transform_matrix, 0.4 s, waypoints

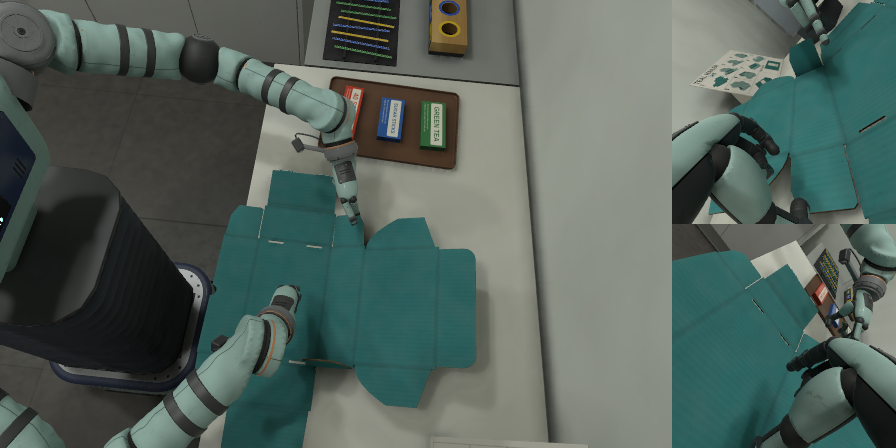R 546 -88 78, 15 -3 -99, 10 99 -1, 61, tips 13 -11 103, 13 89 104, 5 37 62. L 633 138 62, 17 -22 -96, -34 90 -26, 31, tips 13 -9 91, 13 -70 91, 5 -37 62. Base. Camera 623 -301 941, -1 42 -91, 99 10 3
right matrix: -0.983 0.104 0.151 0.546 0.101 0.995 -0.025 -0.088 -0.153 -0.009 -0.988 0.078; gripper: 0.061; thumb: 0.013 -0.011 0.103; index: 0.013 0.089 0.104; middle: 0.005 0.037 0.062
left matrix: -0.925 -0.339 0.172 0.633 -0.371 0.903 -0.217 0.138 -0.081 -0.264 -0.961 0.062; gripper: 0.031; thumb: 0.013 -0.009 0.091; index: 0.013 -0.070 0.091; middle: 0.005 -0.037 0.062
base: 0.000 0.000 0.000

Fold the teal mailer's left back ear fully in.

right matrix: -0.994 0.111 -0.003 0.555 0.111 0.994 -0.003 -0.045 0.003 -0.003 -1.000 0.049
left matrix: -0.886 -0.370 0.280 0.666 -0.448 0.840 -0.307 0.146 -0.121 -0.398 -0.909 0.052; gripper: 0.032; thumb: 0.013 -0.010 0.091; index: 0.013 -0.069 0.091; middle: 0.005 -0.036 0.063
